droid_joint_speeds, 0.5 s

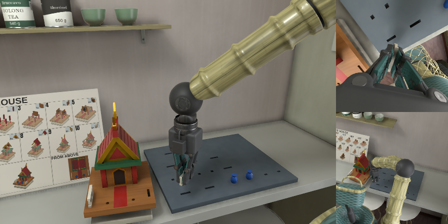R joints 151 5 45 114 -31 -52 104, 563 92 104, 1 0 -100, -70 -71 0, 7. Torso joints 534. Camera -17 289 535, 90 -23 -36, -25 -97 -2

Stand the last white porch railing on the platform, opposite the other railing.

[-0.15, -0.04, 0.24, -0.13, -0.14, -0.14, -0.47, 1.00, 0.001]
